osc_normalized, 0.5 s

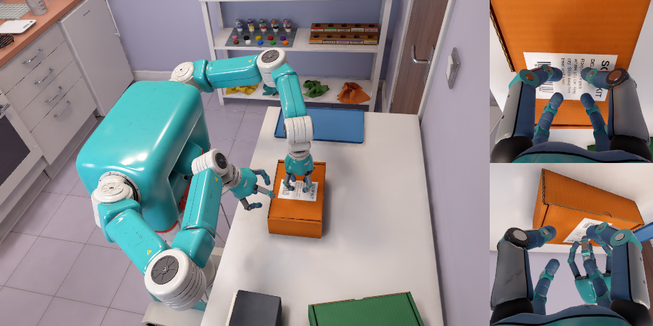R 385 -93 154, 47 35 -81, 20 85 49, 52, tips 0 -33 123, 32 0 123, 0 32 123, -32 0 123. L 472 5 101, 0 0 -100, 68 74 0, 35, tips 0 25 123, 24 0 123, 0 -24 123, -26 0 124. Base. Camera 592 -751 973, -25 66 -71, 96 24 -11

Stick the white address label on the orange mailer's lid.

[0.047, -0.489, 0.174, -0.392, 0.174, 0.124, 0.06, 0.000, -0.015, 0.000, 0.017, 0.000, 0.000, 0.000, 0.017, 0.000, -0.014, 0.000, 0.000, -0.160, -0.004, -0.102, 0.000, 0.000, 0.000, 0.46, 0.000, 0.000, 0.000, 0.000, 0.000, 0.000, 0.000, 0.000, 0.000, 0.000, 0.000, 0.000, 0.000, 0.000, 0.000]
